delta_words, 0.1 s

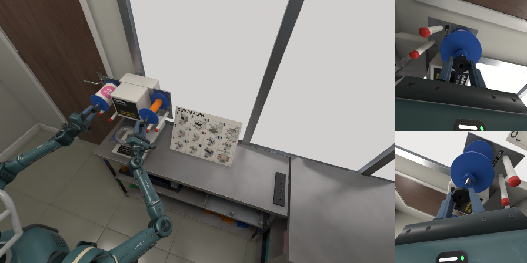R -273 759 677, -2 -19 98, 54 83 17, 34. L -559 763 783, 32 0 95, 0 -100 0, 34. Base. Camera 1077, 2 76 64, 100 -3 0

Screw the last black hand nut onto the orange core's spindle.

R right 3 down 1 away 2 tipnear 2 cw 4 tipleft 9 close 34 L right 0 close 34 B500500500
